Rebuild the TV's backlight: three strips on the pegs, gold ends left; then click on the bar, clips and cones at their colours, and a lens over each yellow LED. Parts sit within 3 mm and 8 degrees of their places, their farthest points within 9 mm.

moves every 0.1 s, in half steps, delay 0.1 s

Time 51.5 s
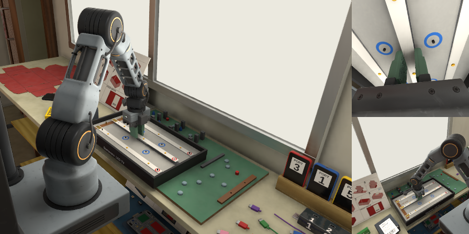C528 R471662516503600498571500570018e452547465

R500506500
R500506500
R500504500
hold
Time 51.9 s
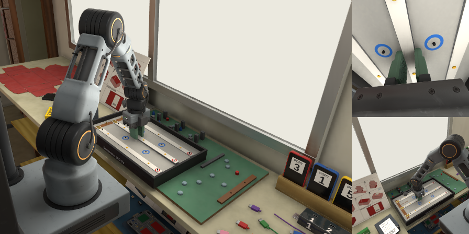C528 R471664516502600498571499570018e452547466

hold
R500502500500500500510
R500502500500500500508
hold
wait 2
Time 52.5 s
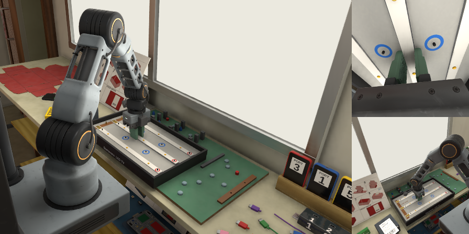C528 R471664516502600498571499570025e452547466

hold
R501492498
R503474497
R518460489500508500500
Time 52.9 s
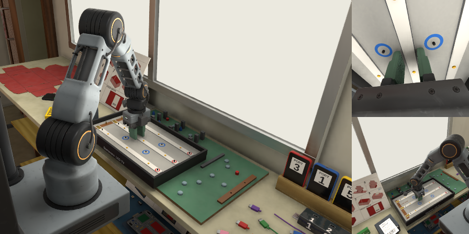C528 R471661516502600498571500570026e452546465

R540458472500520500500
R560468459500530500500
R571478452500536500500
R576488448500538500500
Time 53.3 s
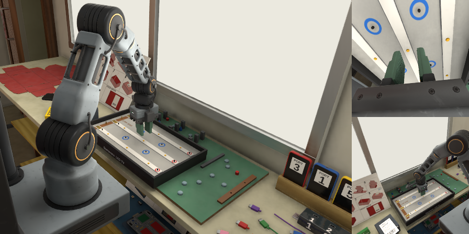C528 R482654508502600498583500555026e455542457

R579494446500538500500
R579498446500538500500
R576500448500538500500
R578500448500538500500
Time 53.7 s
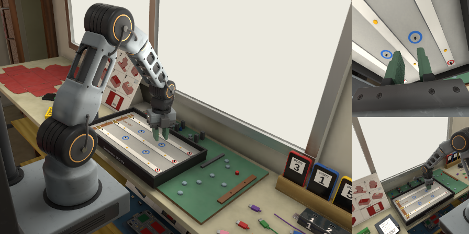C528 R499654497501600498595500530026e462542452

R576500449500538500500
R578500448501538498500
R577500446501538498500
R576500448500536500500
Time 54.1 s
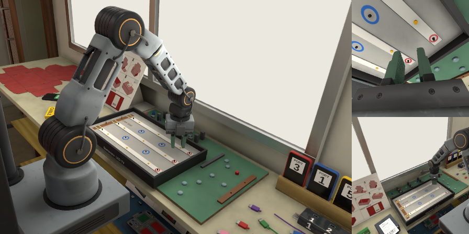C528 R515654486500600499600500502026e469543448

R576500449500536500500
R577500450501538498500
R578500448501538498500
R576502448500538500500
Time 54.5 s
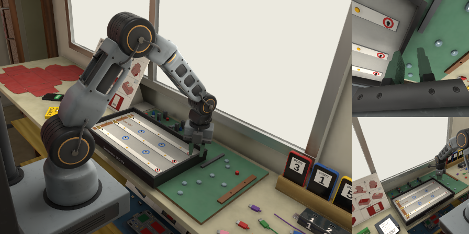C528 R531654475500600499597500475026e477546444

R576500448500538500500
R576500448500538500500
R576502448501536498500
R576504448501536498500
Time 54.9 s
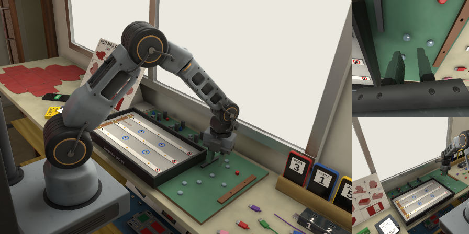C528 R547654464500600500586500450026e485551440

R576506449501536498500
R568510455500534500500
R550514467498526499500
R529512481499514498500
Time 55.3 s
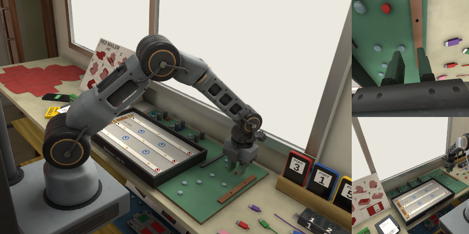C528 R561656454499600500572500431026e494558436

R511506491
hold
R500500500500500500500
hold
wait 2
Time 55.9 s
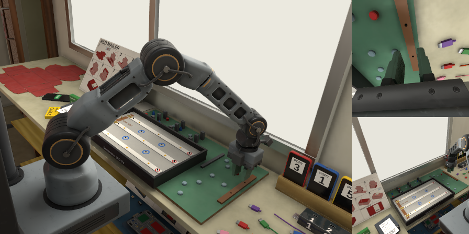C528 R562657453500600500571500429026e494558436

R499520502
R499540502
R499554502
R500554500
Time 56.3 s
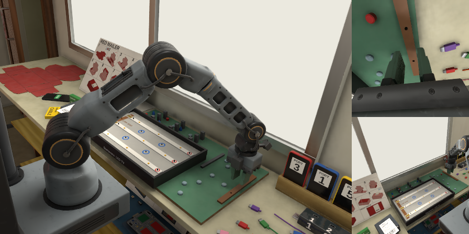C528 R562664453500600500571500429026e497562436

R498542499
R500526500
R500512500
hold
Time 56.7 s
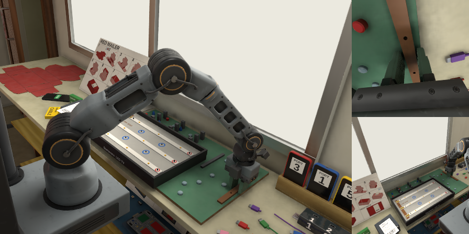C528 R562670453500600500571500429026e499565437

hold
R500498500500500500474
hold
R500500500
hold
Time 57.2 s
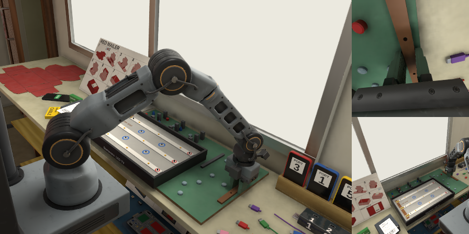C528 R562670453500600500571500429018e499565437

hold
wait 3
R498480501
R492460506
R473444519
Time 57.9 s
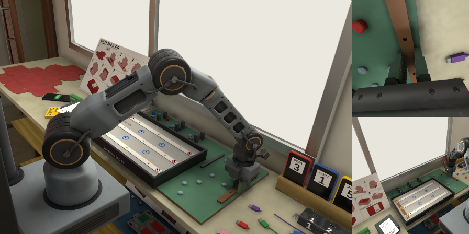C528 R562668454501600500571499429018e498563437

R452442536
R435452551
R422468560
R416484565
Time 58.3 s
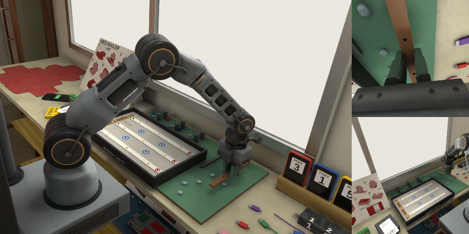C528 R551657462501600500571499429018e487552440

R414494566
R414498566
R414500566
R414500566
